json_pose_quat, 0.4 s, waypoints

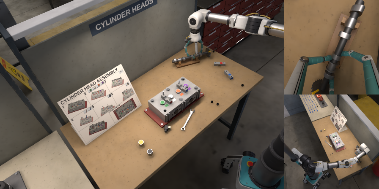R 630 -503 885, -5 7 -100, 48 -87 -9, 59, tips 0 -4 198, 28 20 201, -60 35 199. Base. Camera 398 783 1952, 32 -58 -75, -92 -38 -10
{"arm": {"position": [0.630, -0.503, 0.885], "rotation": [0.041, -0.967, -0.250, 0.017], "gripper": 0.059, "thumb": [0.000, -0.004, 0.198], "index": [0.028, 0.020, 0.201], "middle": [-0.060, 0.035, 0.199]}, "base": [0.000, 0.000, 0.000]}

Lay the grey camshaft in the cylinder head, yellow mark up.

{"arm": {"position": [0.631, -0.502, 0.886], "rotation": [0.040, -0.967, -0.251, 0.016], "gripper": 0.087, "thumb": [0.000, -0.018, 0.199], "index": [0.047, 0.031, 0.201], "middle": [-0.066, 0.039, 0.200]}}
